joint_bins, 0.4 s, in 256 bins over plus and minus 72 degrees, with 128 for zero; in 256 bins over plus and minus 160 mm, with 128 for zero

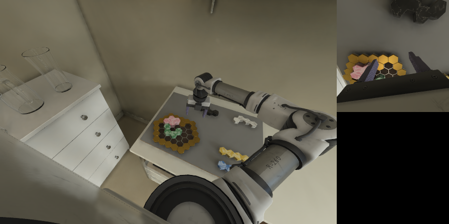R joints 43 99 -99 104 -83 79 49, 732 71 79, 0 0 -100, 20 -98 0, 84. Torso joints 636. Base. Camera 242 31 625, 61 26 -75, 40 -92 0

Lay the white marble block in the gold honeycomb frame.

138 125 129 111 129 132 78 196 127 128 128 128
